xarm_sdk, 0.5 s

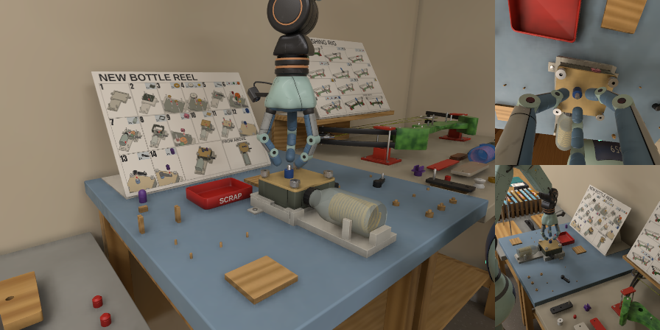R 392 200 100, 1 0 -100, -34 -94 0, 29, tips 0 -23 146, 19 11 147, -19 11 147. Base. Camera -22 610 243, 77 -58 -26, -60 -80 -1
arm.set_servo_cartesian([392.1, 200.0, 100.1, -179.8, -0.2, -19.7])
arm.set_gripper_position(173)
arm.move_thumb(0.0, -23.0, 146.4)
arm.move_index(19.1, 11.3, 146.5)
arm.move_middle(-19.2, 11.2, 146.8)
base.move(0.0, 0.0, 0.0)

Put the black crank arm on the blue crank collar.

arm.set_servo_cartesian([375.7, 99.2, 111.9, -180.0, -0.4, -4.9])
arm.set_gripper_position(196)
arm.move_thumb(0.0, -24.4, 146.4)
arm.move_index(20.8, 12.1, 146.6)
arm.move_middle(-20.9, 12.0, 146.8)
base.move(-0.1, 0.0, 0.0)
